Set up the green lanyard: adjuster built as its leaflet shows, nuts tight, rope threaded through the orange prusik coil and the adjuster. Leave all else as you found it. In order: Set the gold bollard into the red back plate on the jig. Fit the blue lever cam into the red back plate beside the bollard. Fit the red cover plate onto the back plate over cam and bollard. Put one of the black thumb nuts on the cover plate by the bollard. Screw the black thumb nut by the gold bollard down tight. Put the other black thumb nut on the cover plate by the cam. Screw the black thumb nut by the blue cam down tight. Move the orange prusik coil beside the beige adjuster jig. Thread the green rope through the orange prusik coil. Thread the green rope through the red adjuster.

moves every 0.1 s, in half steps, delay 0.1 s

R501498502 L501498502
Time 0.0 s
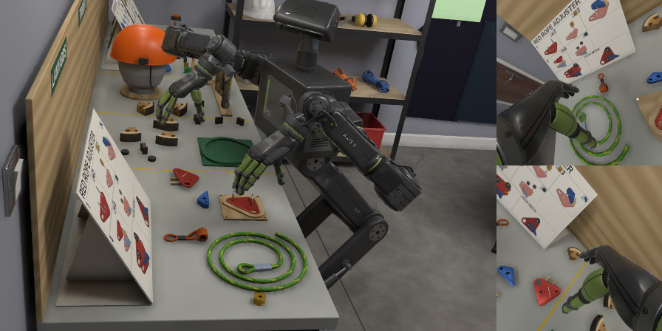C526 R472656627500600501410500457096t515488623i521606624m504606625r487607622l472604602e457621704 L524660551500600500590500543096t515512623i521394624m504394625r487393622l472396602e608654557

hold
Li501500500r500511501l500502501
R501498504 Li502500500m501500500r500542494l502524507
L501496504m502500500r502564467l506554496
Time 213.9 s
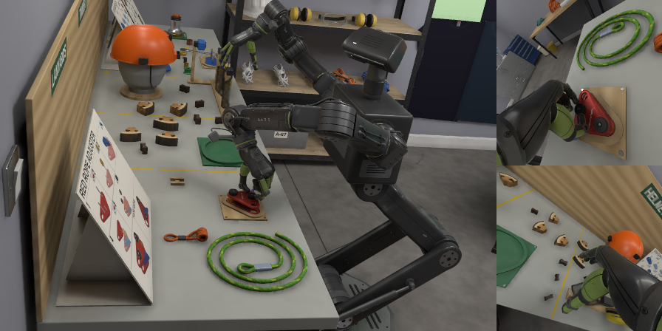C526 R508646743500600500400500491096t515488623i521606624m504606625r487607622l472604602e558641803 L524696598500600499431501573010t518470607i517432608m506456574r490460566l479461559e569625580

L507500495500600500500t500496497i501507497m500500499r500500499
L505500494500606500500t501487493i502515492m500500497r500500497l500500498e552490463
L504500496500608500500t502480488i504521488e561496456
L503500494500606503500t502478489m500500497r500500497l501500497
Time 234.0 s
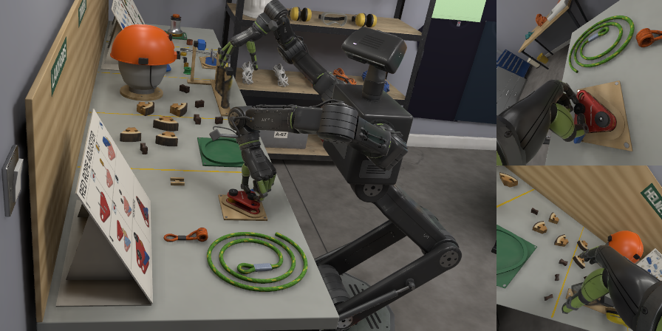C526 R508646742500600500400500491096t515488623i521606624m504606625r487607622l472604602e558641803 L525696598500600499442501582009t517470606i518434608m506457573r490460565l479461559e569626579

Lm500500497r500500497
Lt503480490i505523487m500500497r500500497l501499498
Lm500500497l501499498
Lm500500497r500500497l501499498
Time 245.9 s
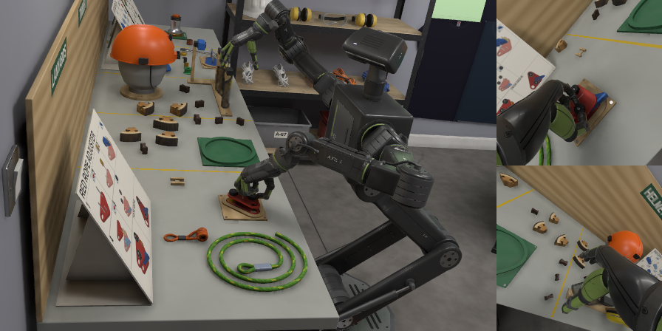C526 R509646742500600500400500491096t515488623i521606624m504606625r487607622l472604602e558641803 L525696597499600499599501483009t521469606i518435608m507455563r490457556l478458551e614650551

L497500497500510500500t493482490
L497500497500510500500
L497500497500510500500
L497500497503510500500
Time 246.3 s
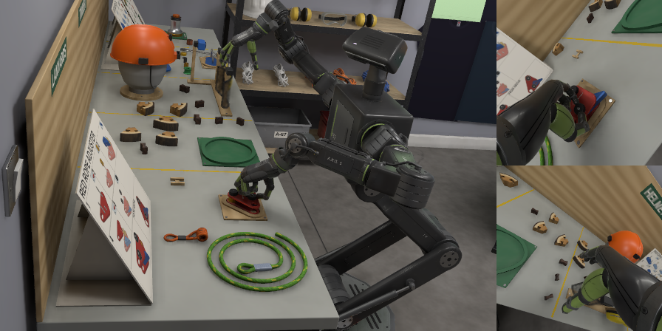C526 R509646742500600500400500491096t515488623i521606624m504606625r487607622l472604602e558641803 L525696597499600498597501477009t520469607i518435608m507455563r490457556l478458551e614650551

L497500497503510500500
L497500497500510500500
L497500497500510500500
L497500497500510500500
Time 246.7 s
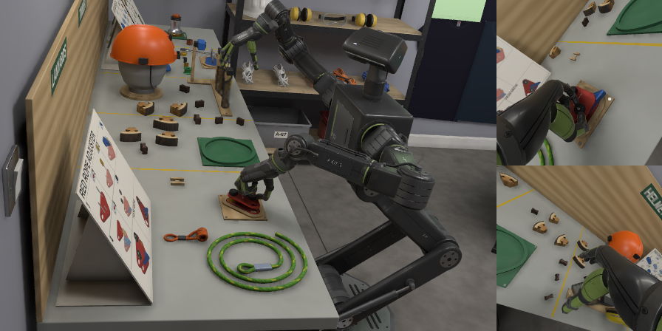C526 R509646742500600500400500491096t515488623i521606624m504606625r487607622l472604602e558641803 L525696596499600499596501471009t519469607i518435608m507455563r490457556l478458551e614651551

hold
hold
L499500499500500500500
hold
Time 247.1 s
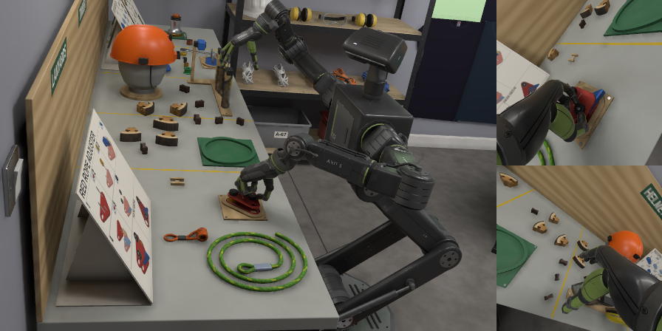C526 R509646743500600500400500491096t515488623i521606624m504606625r487607622l472604602e558641803 L525696596498600499595501469009t519469607i518434608m507455563r490457556l478458551e614651551

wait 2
Lt496485491i503516491
Lt497493497i501507497
Lt500501500i500499500
Lt500503500i500497500
Lt499505501i499495500
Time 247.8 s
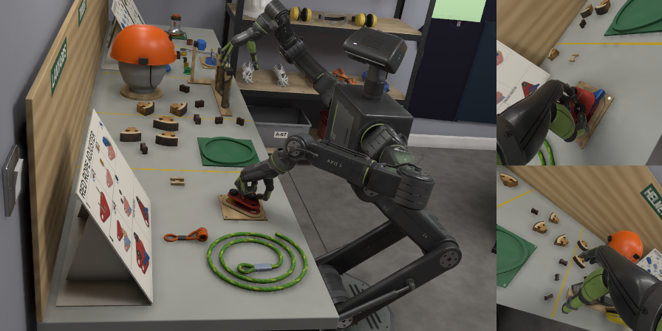C526 R508646742500600500400500491096t515488623i521606624m504606625r487607622l472604602e558641803 L525696596498600498595501469011t520470607i518433608m507455563r490457556l478458551e614651551

Lt498507500i499494500m500501504r500500503l500501503
L501498501m500502507r500501504
Lt498503499i499496500m500502508r500502507l501502506
Lm500500506
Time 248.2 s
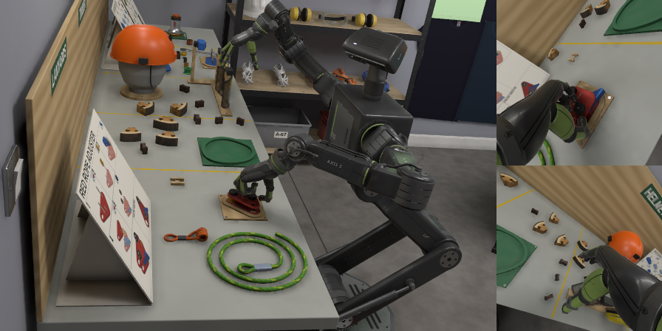C526 R509646742500600500400500491096t515488623i521606624m504606625r487607622l472604602e558641803 L525696596498600499595501468019t518477607i517429608m507457569r490459560l478460554e615651551

L497484500m500499504r500500504l500500503
L499466499501502499500m500499503r500500502l500500502
L500454500i500500501r500500502l500500502
L500454500i500501500
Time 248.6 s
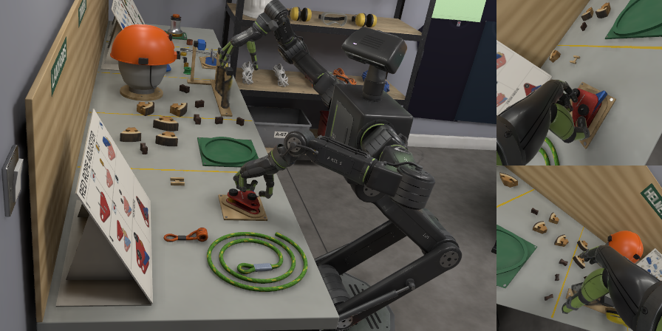C526 R508646742500600500400500491096t515488623i521606624m504606625r487607622l472604602e558641803 L524691596499600499595501468020t517477606i517427608m507456574r490459564l478461558e614650551

L500468500r500500502
L500486500l500500501
Li500501500
hold
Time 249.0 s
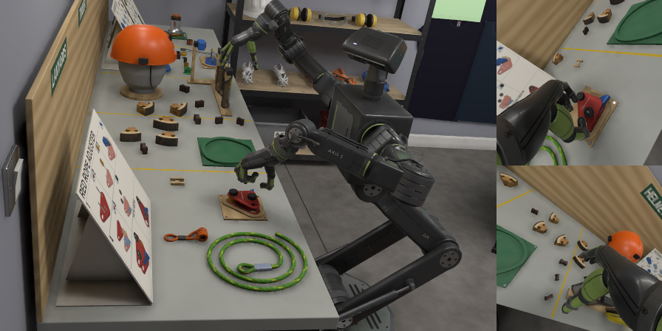C526 R508646742500600500400500491096t515488623i521606624m504606625r487607622l472604602e558641803 L524687596499600499595501468019t517477606i517429608m507456574r490459566l478461560e614649552

hold
hold
hold
L500500500
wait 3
Li500499501
Lt501504507i500494509m499500509
Lt502515515i501482516m498492529
Lt502527517i504472515m499464547
Lt498530509i506476507m500440540
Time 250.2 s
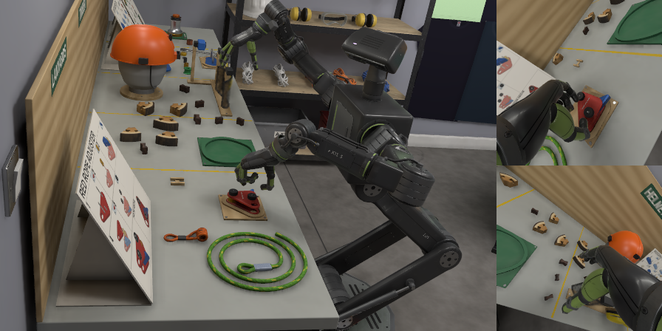C526 R508646742500600500400500491096t515488623i521606624m504606625r487607622l472604602e558641803 L524687596499600499595501468028t518482614i516421618m506456585r490459566l478461560e614649552

Lt497521502i506487501m501453522
Lt497510499i504494499m502472503
Lm501488499
hold
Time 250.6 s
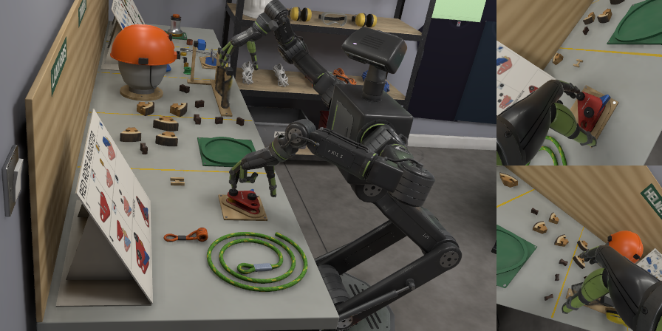C526 R508646742500600500400500491096t515488623i521606624m504606625r487607622l472604602e558641803 L524687596499600499595501468096t516512623i523396625m506401626r490459566l478461560e614649552

Lm500496500
L494496492500488500500t500491501i500512501m500511500
L479490470500458500500t500489501i500515501m500512500
L466484451501432499500t500485501i500513500m500512500
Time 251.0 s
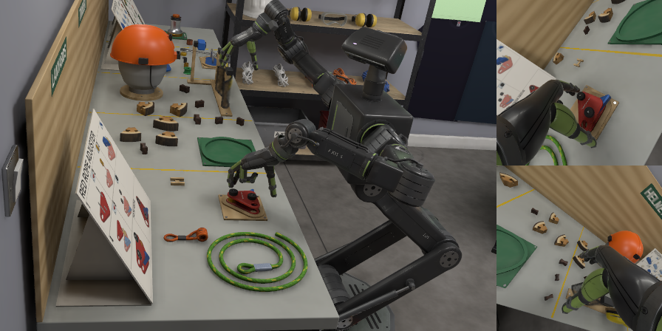C526 R508646742500600500400500491096t515488623i521606624m504606625r487607622l472604602e558641803 L523687594499600499597501475091t515507624i524402626m506400625r490459566l478461560e613648552

L460482443501420499500t500488500i500511500m500512500e469468510
L459484441499418499500t500488500i500505500m500512500e461460513
L460486443499418499500t500494500i500505500m500505500e451460518
L460488443500420500500t500499500i500499500m500501500e445462523
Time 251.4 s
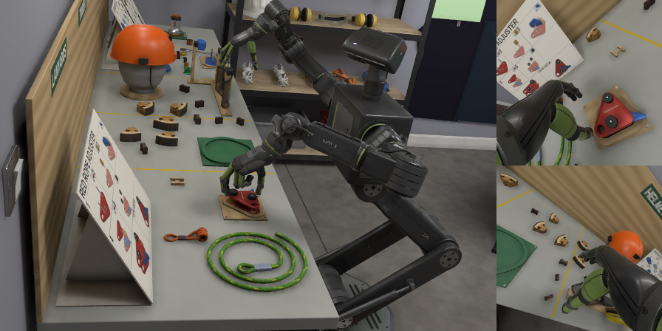C526 R508646742500600500400500491096t515488623i521606624m504606625r487607622l472604602e558641803 L516684584500600500597500524065t515493624i524414626m506413625r490459566l478461560e608643553

L460490443500420500500t500493500i500504500m500503500r500500499l501500499e441462527
L460494443499420499500t500499500i500502500m500502500r500501500l501500500e434464532
L460498443499420499500t500492500i500505500m500504500r500500499l500500499e426470538
L460500443499420499500t500501500i500501500m500501500r499500500l500500501e422476543
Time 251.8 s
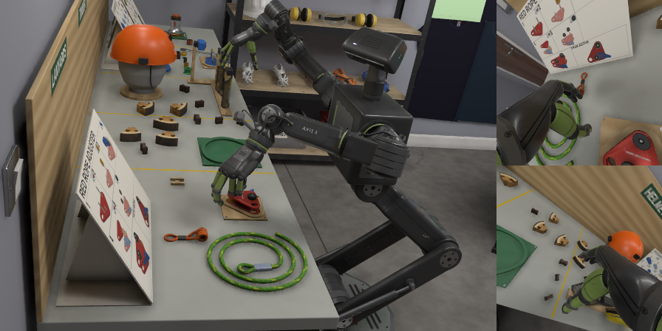C526 R508646742500600500400500491096t515488623i521606624m504606625r487607622l472604602e558641803 L507682571500600500567500574056t515488624i524417625m506417625r490459566l479461559e595635559

L460502443499420499500e416484549
L462504444499422499500r500500501e415494553
L465506447500426500500
L469504454500434500500
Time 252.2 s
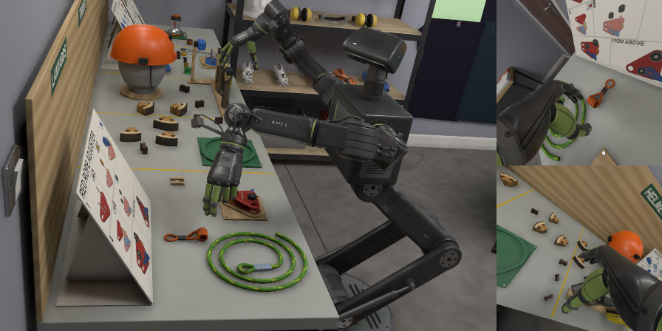C526 R508646742500600500400500491096t515488623i521606624m504606625r487607622l472604602e558641803 L497683557500600500507500600055t515488625i524418625m506418625r490460566l479461560e574632571

L482502473500458500500
hold
hold
hold
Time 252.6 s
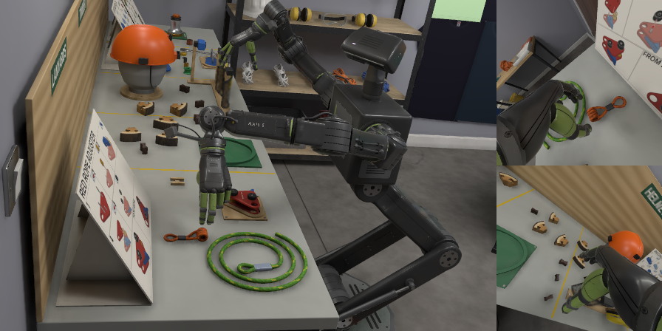C526 R508646742500600500400500491096t515488623i521606624m504606625r487607622l472604602e558641803 L493684553500600500482500598055t515488625i524418625m506418625r490460566l479461560e567634576

L501498499
hold
L500514500
L500544500499504499500
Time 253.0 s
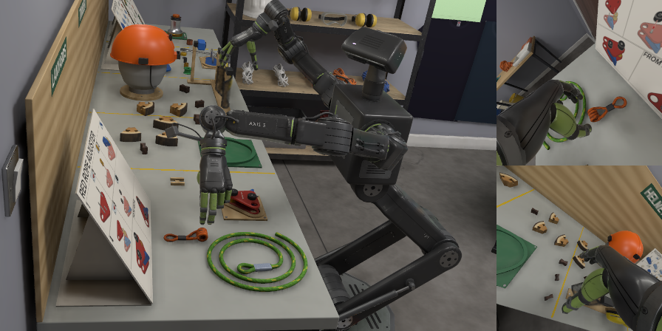C526 R508646742500600500400500491096t515488623i521606624m504606625r487607622l472604602e558641803 L494684552500600500483500598055t515488625i524418625m506418625r490460566l479461560e567635576

L501560499
L503552497
L503538500e497512497
L501534501e497508500
